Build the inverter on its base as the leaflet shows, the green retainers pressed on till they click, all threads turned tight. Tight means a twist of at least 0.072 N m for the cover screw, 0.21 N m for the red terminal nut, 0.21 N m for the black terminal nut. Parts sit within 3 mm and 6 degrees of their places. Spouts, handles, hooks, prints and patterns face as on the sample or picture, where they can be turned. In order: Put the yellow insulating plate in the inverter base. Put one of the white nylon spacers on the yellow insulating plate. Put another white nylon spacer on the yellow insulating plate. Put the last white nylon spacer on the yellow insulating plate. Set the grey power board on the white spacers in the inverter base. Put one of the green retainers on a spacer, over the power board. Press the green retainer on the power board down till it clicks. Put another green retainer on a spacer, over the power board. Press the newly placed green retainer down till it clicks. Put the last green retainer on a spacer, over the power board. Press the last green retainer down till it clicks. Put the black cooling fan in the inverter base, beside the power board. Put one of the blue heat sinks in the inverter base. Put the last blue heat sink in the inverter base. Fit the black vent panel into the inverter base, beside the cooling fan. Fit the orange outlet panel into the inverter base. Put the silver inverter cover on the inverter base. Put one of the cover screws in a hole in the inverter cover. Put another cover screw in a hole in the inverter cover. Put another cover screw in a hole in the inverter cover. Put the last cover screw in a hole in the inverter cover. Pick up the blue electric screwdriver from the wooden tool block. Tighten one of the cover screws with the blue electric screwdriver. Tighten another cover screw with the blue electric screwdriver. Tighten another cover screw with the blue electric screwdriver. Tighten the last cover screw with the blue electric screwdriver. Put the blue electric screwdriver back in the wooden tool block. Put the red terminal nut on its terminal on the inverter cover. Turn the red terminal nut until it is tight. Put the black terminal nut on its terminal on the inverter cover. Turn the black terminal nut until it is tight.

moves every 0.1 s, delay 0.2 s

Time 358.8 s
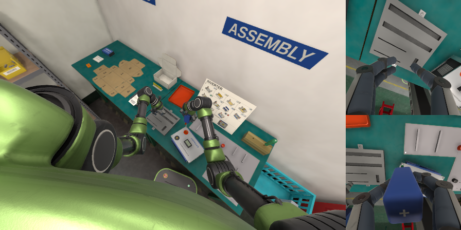C561 R526695355503600498584496446035t500473644i512526646m488526646e550647261 L472715375501600500595499469030t500524646i512477646m488477646e453650295

hold
R501506497
hold
hold
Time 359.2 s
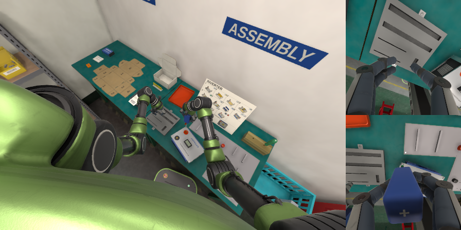C561 R526695355503600498584496446035t500473644i512526646m488526646e550647261 L472715375501600500595499469030t500524646i512477646m488477646e453650295

hold
R501506497
hold
R501506497
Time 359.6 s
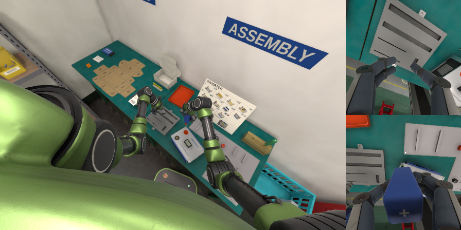C561 R526695355503600498584496446035t500473644i512526646m488526646e550647261 L472715375501600500595499469030t500524646i512477646m488477646e453650295

hold
hold
R501506497
hold
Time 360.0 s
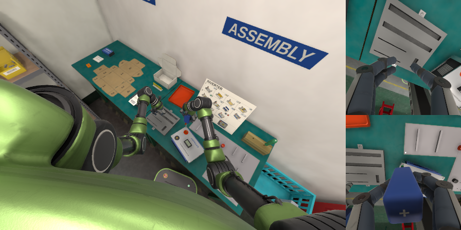C561 R526695355503600498584496446035t500473644i512526646m488526646e551647261 L472715375501600500595499469030t500524646i512477646m488477646e453650295

R501506497
hold
R501506497
hold
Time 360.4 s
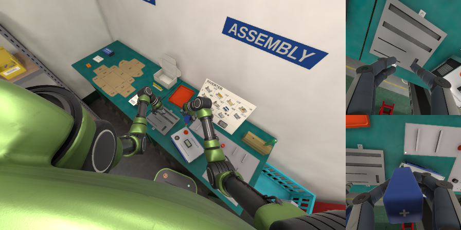C561 R526695355503600498584496446035t500473644i512526646m488526646e551647261 L472715375501600500595499469030t500524646i512477646m488477646e453650295

R501506497499501500500
hold
R501507497
R501506497500500500500
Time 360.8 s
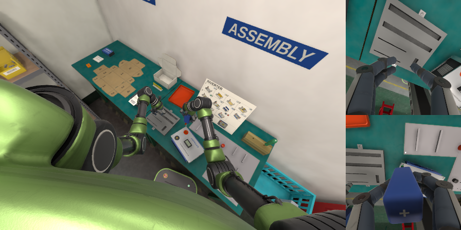C561 R526696355503600498584496446035t500473644i512526646m488526646e551647261 L472715375501600500595499469030t500524646i512477646m488477646e453650295

hold
hold
hold
hold
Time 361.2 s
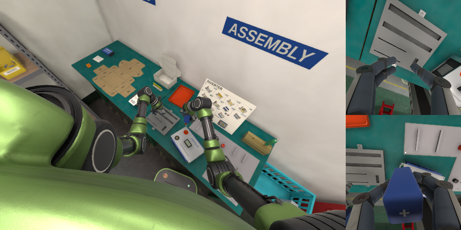C561 R526696355503600498584496446035t500473644i512526646m488526646e551647261 L472715375501600500595499469030t500524646i512477646m488477646e453650295

hold
hold
R500504497499499500500
R499503497499496500500
